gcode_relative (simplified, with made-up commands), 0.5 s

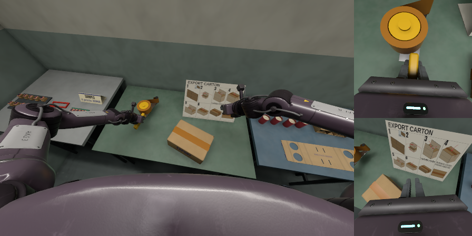R 531 -249 322, 60 15 -79, 25 -97 0, 11. L 602 272 93, 53 -20 -82, -32 -95 2, 22. Base. Camera 127 2 845, 54 1 -84, 2 -100 0

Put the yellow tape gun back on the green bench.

T2 G91 G1 X6.8 Y3.3 Z-66.8 A0.5 B0.4 C-1.7 S0.0
